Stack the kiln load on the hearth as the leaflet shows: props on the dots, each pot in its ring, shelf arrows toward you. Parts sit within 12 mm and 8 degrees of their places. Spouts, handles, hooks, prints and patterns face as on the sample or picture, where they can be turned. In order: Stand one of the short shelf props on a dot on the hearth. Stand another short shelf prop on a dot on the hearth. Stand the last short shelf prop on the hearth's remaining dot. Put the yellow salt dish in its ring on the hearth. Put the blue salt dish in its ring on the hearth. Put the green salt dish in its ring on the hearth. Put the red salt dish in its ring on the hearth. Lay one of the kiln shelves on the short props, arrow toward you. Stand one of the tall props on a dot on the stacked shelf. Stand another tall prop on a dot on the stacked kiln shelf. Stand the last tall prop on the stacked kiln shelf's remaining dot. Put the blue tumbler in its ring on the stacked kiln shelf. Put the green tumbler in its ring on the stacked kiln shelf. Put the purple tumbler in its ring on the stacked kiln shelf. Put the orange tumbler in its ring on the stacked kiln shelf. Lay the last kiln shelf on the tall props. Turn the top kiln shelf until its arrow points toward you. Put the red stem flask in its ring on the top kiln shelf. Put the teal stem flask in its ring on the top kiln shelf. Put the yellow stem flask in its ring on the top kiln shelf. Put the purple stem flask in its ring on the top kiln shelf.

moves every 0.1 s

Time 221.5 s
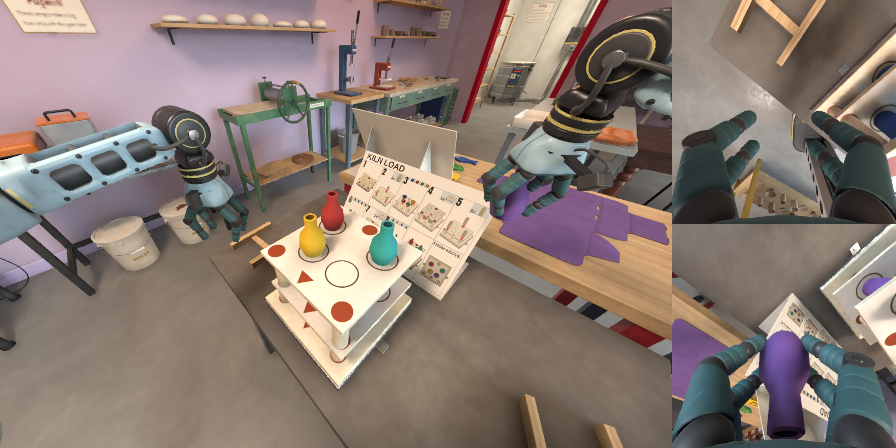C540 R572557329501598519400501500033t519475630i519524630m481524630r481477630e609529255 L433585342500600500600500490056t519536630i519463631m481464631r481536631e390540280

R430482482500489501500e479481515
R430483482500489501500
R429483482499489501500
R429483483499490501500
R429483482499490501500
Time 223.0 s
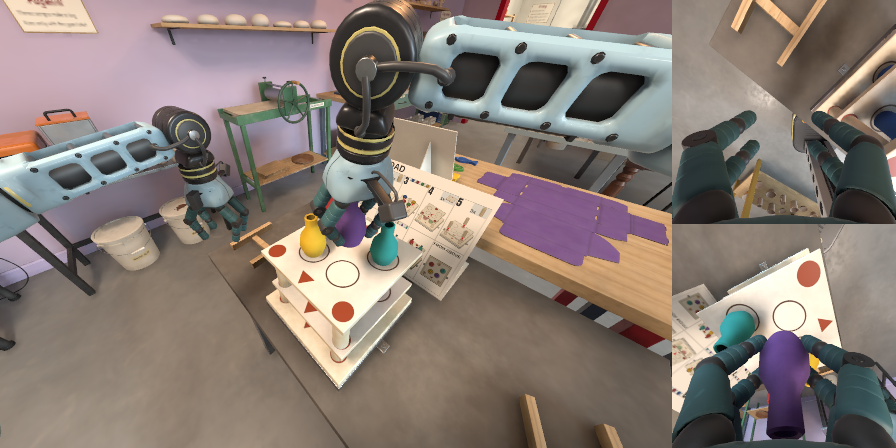C540 R502560313494598518407501464033t519475630i519524630m481524630r481477630e576515273 L433585343500600500600500490056t519536630i519463631m481464631r481536631e391540279

R489550496500494501500i501481494m501481493r501517494
R495540497500495501500i501481494m501481493r501517494
R498525497i501481494m501481493r501517494
Ri501481494m501481493r501517494
R501504498i501481494m501481493r501517494
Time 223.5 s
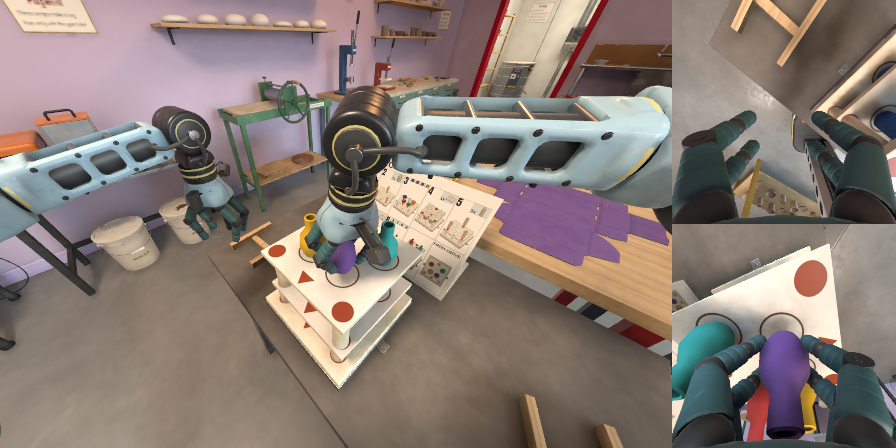C540 R499573312492598518409500459033t519475630i519524630m481524630r481477630e576520277 L433585342500600500600500490056t519536630i519463631m481464631r481536631e390540279

Rt499511497i501483494m501483494r501515495
Rt499512497i501481494m501481493r501517494
Ri501481494m501481493r501517495
Ri501481494m501480493r501517495
Ri501481494m501481493r501517494
R502499498i501481494m501481493r502518494 L502499498
R503499498i502481494m502481493r502518494 L503499498
Ri502481494m502481493r502518494
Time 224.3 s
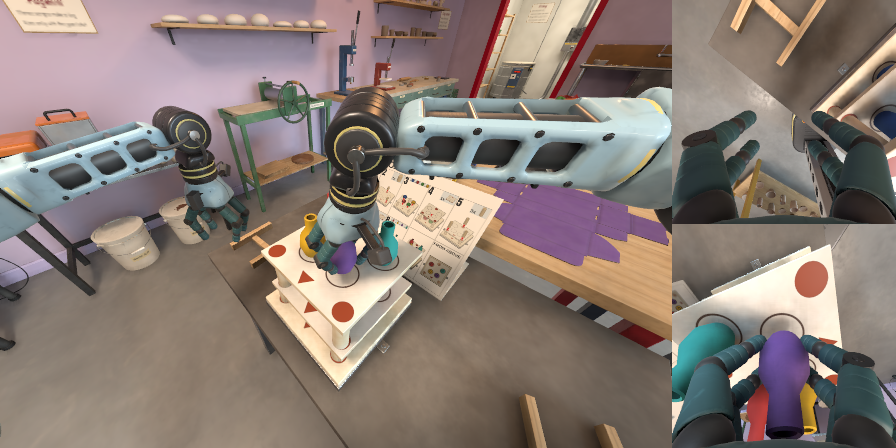C540 R500573312492598518409500459033t519475631i519524630m481524630r481477630e576520277 L433585342500600500600500490056t519536630i519463631m481464631r481536631e391540279

Ri502481494m502481493r502518494 L502499499
Ri502481494m502481493r502518494
Ri502481494m502481493r502518494
Ri502481494m502481493r502518494
R501504499i502481494m502481493r502518494
R501511499i502481494m502481493r502518494
R501516499i502481494m502481493r502518494
